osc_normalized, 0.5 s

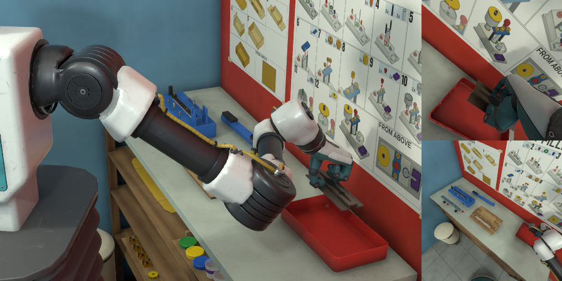R 403 -607 124, 2 -4 -100, 49 -87 4, 10, tips 18 29 106, 18 64 109, 6 45 63, -10 43 56, -22 42 52. Base. Camera -961 -463 859, 90 8 -42, 9 -100 0

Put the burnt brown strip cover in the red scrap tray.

[-0.008, -0.042, -0.459, -0.012, 0.054, -0.017, 1.00, 0.001, -0.003, 0.009, 0.001, -0.003, -0.007, 0.000, 0.000, 0.000, 0.000, 0.000, 0.000, 0.000, 0.000, 0.000, 0.000, 0.000, 0.000]
